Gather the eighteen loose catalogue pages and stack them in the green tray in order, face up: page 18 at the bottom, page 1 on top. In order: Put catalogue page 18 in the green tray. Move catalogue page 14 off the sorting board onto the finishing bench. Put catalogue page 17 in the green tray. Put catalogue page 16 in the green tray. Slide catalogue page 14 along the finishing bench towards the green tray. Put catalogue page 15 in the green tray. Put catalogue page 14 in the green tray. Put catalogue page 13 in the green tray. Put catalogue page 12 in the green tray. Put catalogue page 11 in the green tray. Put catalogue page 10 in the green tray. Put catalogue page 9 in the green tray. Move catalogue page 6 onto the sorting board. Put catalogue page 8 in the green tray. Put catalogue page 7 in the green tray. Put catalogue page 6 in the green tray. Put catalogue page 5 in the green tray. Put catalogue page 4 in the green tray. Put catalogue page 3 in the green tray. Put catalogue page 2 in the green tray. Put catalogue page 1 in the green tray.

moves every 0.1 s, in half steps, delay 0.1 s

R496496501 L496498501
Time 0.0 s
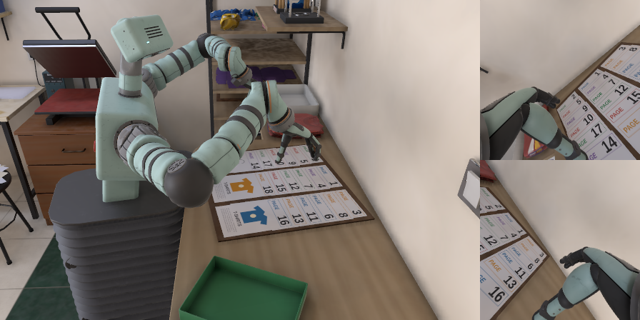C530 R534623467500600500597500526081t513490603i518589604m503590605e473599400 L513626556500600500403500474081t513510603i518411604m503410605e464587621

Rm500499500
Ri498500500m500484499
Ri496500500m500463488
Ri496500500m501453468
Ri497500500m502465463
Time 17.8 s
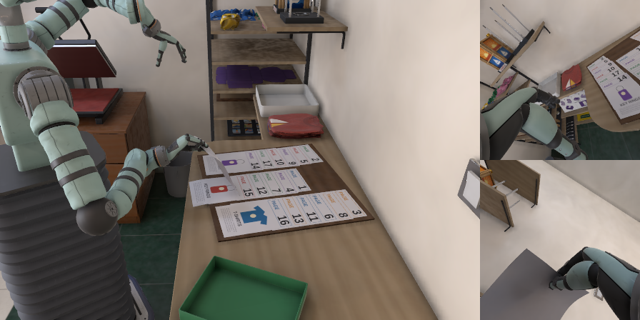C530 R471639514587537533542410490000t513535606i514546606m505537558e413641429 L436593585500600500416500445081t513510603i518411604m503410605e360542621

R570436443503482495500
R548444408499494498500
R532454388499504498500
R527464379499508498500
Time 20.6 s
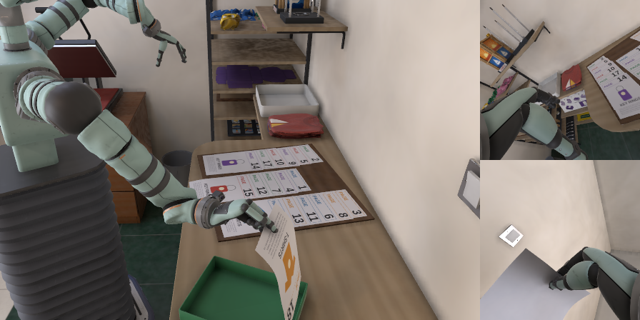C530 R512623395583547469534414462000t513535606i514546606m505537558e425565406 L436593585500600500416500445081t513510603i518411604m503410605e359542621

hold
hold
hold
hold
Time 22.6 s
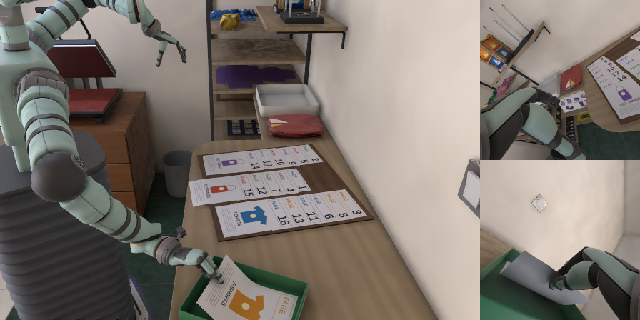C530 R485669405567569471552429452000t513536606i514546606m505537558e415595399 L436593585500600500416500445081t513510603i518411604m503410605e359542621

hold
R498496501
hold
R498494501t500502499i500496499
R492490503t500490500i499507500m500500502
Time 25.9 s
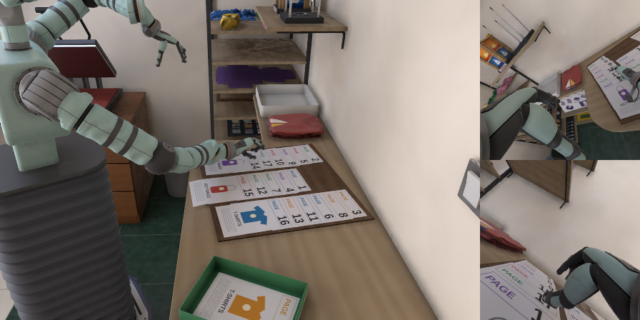C530 R514671565562569538569429516023t513515605i513564605m505537562e441630479 L436593585500600500416500445081t513510603i518411604m503410605e359541621

R505518528499492504500
R498518507499498503500
R497512499
R495504497
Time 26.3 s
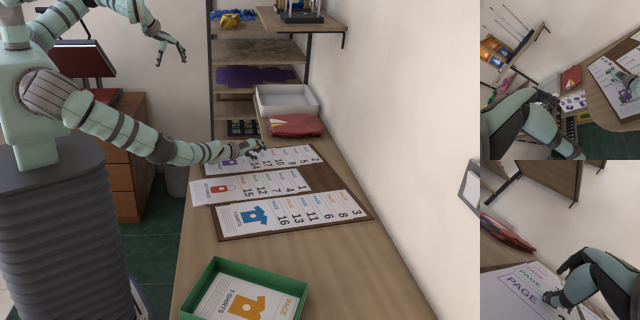C530 R516676570559571540570431520023t513515605i513564605m505537562e439629490 L436593585500600500416500445081t513510603i518411604m503410605e359541621

R479500494
R463498491e504510467
R445498487e502514455
R431496483t499497500
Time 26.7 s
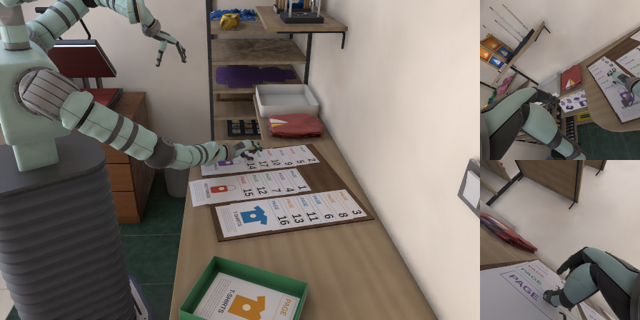C530 R508676568558571540570431520021t513517604i513564605m505537562e439631484 L436593585500600500416500445081t513510603i518411604m503410605e359541621

R427496482
R429496483t499497500
R452484489t500497500
R473470494t500497500
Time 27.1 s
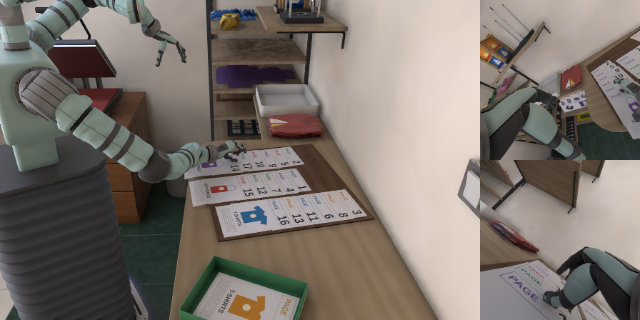C530 R495675565558571540570431519023t512515604i513564605m505537562e437635474 L436593585500600500416500445081t513510603i518411604m503410605e359541621

R457476491501508497500t500499500
R428490486504516492500t500501500
R411496485504520492500
R408498484504522492500e452538508
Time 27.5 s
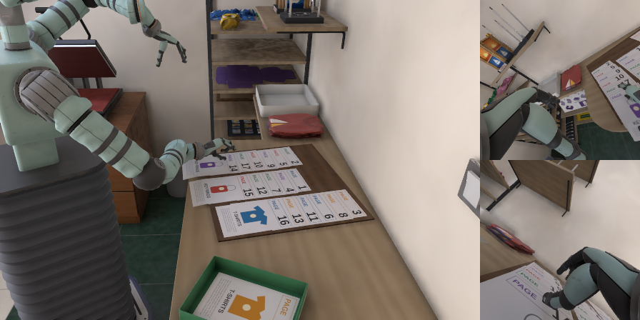C530 R484672563563568536569429513024t512514604i513564605m505537562e434639472 L436593585500600500416500445081t513510603i518411604m503410605e359541621

R408498482503524491500e447538513
R408498484503524491500
R411500485504522492500
R410500483502522493500
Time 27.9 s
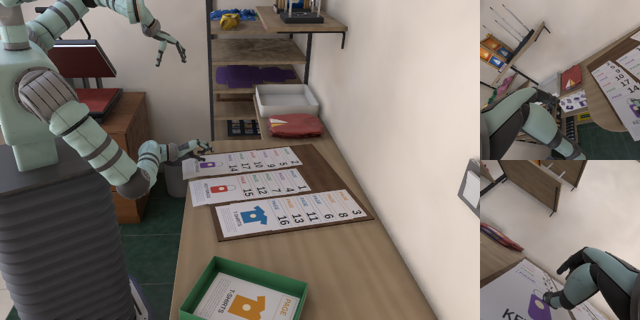C530 R462672558573563525566425498023t512515604i513564605m505537562e418650474 L436593585500600500416500445081t513510603i518411604m503410605e359542621

R410498483501522491500
R413500485503522491500
R426520487503514495500
R446540489e462508506
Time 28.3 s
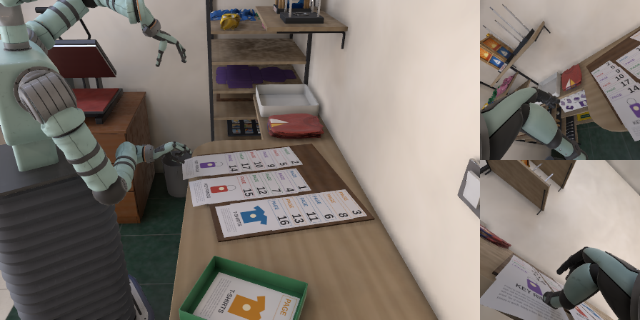C530 R445673555579559515561422488023t512515604i513564605m505537562e404655477 L436593585500600500416500445081t513510603i518411604m503410605e359542621

R477552493e490500509
R506554500e508494518
R534534506e523490520
R549508509e533488516
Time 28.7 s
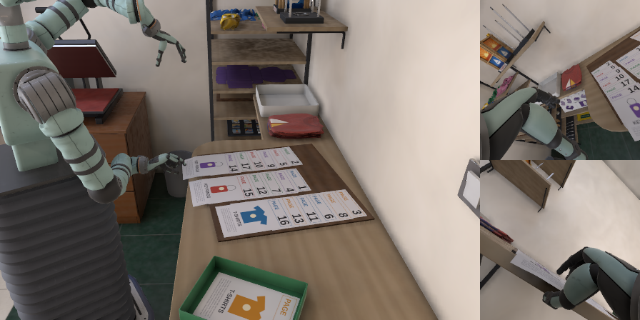C530 R444685555580559515560421487023t512515604i513564605m505537562e401655481 L436593585500600500416500445081t513510603i518411604m503410605e360542621

R535498505
R511496501
hold
hold
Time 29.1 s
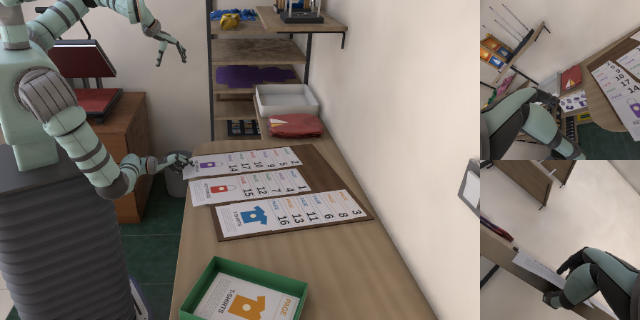C530 R449685556579559515561421487023t512515604i513564605m505537562e404654482 L436593585500600500416500445081t513510603i518411604m503410605e359541621

hold
hold
R502498499
R501500497
hold
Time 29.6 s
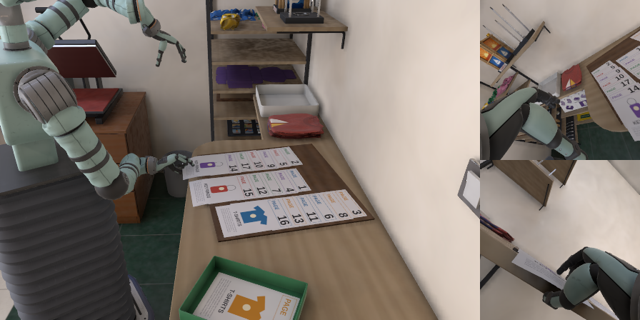C530 R449685556579559515561422488023t512515604i513564605m505537562e404654482 L436593585500600500416500445081t513510603i518411604m503410605e359541621

hold
hold
R502492499t500505500i500496500
R503486501500502500500
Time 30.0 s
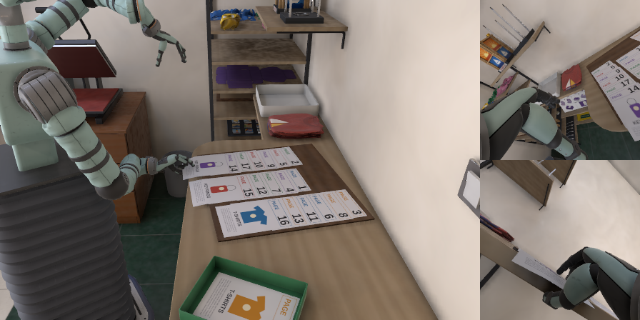C530 R449685556579559515561422488023t512515604i513564605m505537562e404654482 L436593585500600500416500445081t513510603i518411604m503410605e359541621

R500478500i500496500
R497472499t500504500i500496500
R497472497t500504500i500496500
R497474497501500497500t500504500i500496500
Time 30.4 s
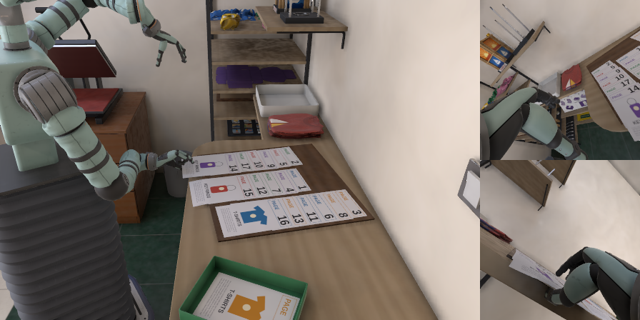C530 R449680556579559514561422487015t513520604i513559605m505537562e404654481 L436593585500600500416500445081t513510603i518411604m503410605e359541621

R497476497t500504500i500496500
R497480497t500504500i500496500
R497484499t500504500i500496500
R497488499t500504500i500496500
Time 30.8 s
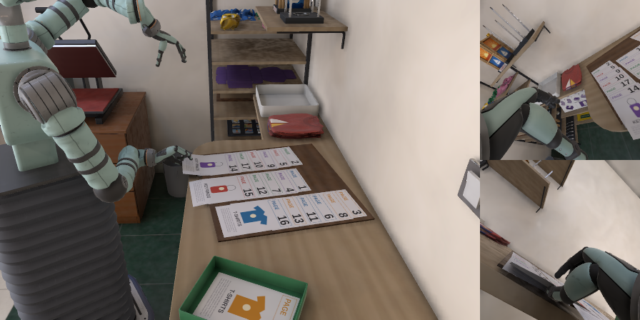C530 R448676556580559514560421487008t513525604i513554605m505537562e404655479 L436593585500600500416500445081t513510603i518411604m503410605e359541621

R496490499t500504500i500495500
R497490499t500504500i501495500
R497488499t500504500i501495500
R499484498t500504500i501495500e508498499
